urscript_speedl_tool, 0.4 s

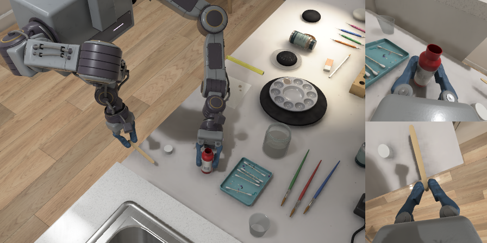R -157 991 775, 28 93 -22, -71 4 -71, 9. L 69 980 691, -14 21 -97, -99 0 14, 28. Base. Camera 1025, 0 76 65, 100 0 0

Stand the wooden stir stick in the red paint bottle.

speedl(in_tool([0.109, -0.021, -0.041, 0.25, -0.21, 0.62]), a=5) # right
rq_move(232) # right
speedl(in_tool([0.000, 0.000, 0.000, 0.00, 0.00, 0.00]), a=5) # left
rq_move(253) # left
set_base([0.000, 0.000, 0.000])
